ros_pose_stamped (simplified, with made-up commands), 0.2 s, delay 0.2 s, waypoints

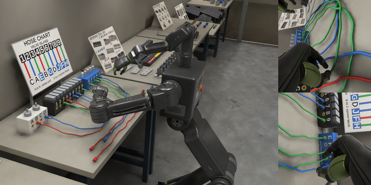R 525 -302 983, 36 -36 -86, 71 70 0, 14, tips 15 27 124, 15 67 125, 7 43 74, -10 40 66, -22 39 59. L 525 16 881, 51 -4 -86, -7 99 -8, 0, tips 16 -37 122, 16 -57 123, 7 -44 72, -10 -40 64, -21 -39 58. Base. Camera -299 1544 1804, 31 -85 -43, -93 -36 5
right_pose: {position: {x: 0.5252, y: -0.3024, z: 0.9828}, orientation: {x: 0.371, y: 0.890, z: -0.100, w: 0.243}}
right_gripper: {position: 0.0135}
right_thumb: {thumb_x: 0.0150, thumb_y: 0.0266, thumb_z: 0.1245}
right_index: {index_x: 0.0148, index_y: 0.0668, index_z: 0.1250}
right_middle: {middle_x: 0.0066, middle_y: 0.0433, middle_z: 0.0740}
right_ring: {ring_x: -0.0098, ring_y: 0.0402, ring_z: 0.0662}
right_little: {little_x: -0.0215, little_y: 0.0393, little_z: 0.0592}
left_pose: {position: {x: 0.5253, y: 0.0161, z: 0.8806}, orientation: {x: -0.042, y: 0.963, z: -0.030, w: 0.263}}
left_gripper: {position: 0.0000}
left_thumb: {thumb_x: 0.0156, thumb_y: -0.0373, thumb_z: 0.1223}
left_index: {index_x: 0.0163, index_y: -0.0570, index_z: 0.1229}
left_middle: {middle_x: 0.0066, middle_y: -0.0437, middle_z: 0.0725}
left_ring: {ring_x: -0.0097, ring_y: -0.0403, ring_z: 0.0645}
left_little: {little_x: -0.0212, little_y: -0.0394, little_z: 0.0584}
base: {forward: 0.0000, left: 0.0000, turn_left: 0.000}

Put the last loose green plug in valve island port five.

right_pose: {position: {x: 0.5253, y: -0.3024, z: 0.9827}, orientation: {x: 0.371, y: 0.890, z: -0.100, w: 0.243}}
right_gripper: {position: 0.0125}
right_thumb: {thumb_x: 0.0151, thumb_y: 0.0273, thumb_z: 0.1245}
right_index: {index_x: 0.0145, index_y: 0.0672, index_z: 0.1250}
right_middle: {middle_x: 0.0065, middle_y: 0.0433, middle_z: 0.0740}
right_ring: {ring_x: -0.0099, ring_y: 0.0402, ring_z: 0.0655}
right_little: {little_x: -0.0212, little_y: 0.0392, little_z: 0.0589}
left_pose: {position: {x: 0.5248, y: 0.0165, z: 0.8632}, orientation: {x: -0.047, y: 0.963, z: -0.029, w: 0.264}}
left_gripper: {position: 0.0082}
left_thumb: {thumb_x: 0.0148, thumb_y: -0.0302, thumb_z: 0.1241}
left_index: {index_x: 0.0152, index_y: -0.0633, index_z: 0.1253}
left_middle: {middle_x: 0.0064, middle_y: -0.0437, middle_z: 0.0743}
left_ring: {ring_x: -0.0099, ring_y: -0.0402, ring_z: 0.0663}
left_little: {little_x: -0.0209, little_y: -0.0394, little_z: 0.0584}
